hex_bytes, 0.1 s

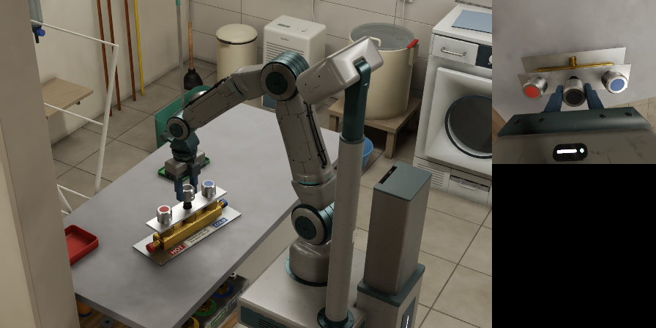R -163 1250 1753, 0 100 0, 69 0 73, 41. Base. Camera 1387, 0 55 84, 100 0 0

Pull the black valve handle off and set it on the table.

7487EF80F800800800B7B800800800
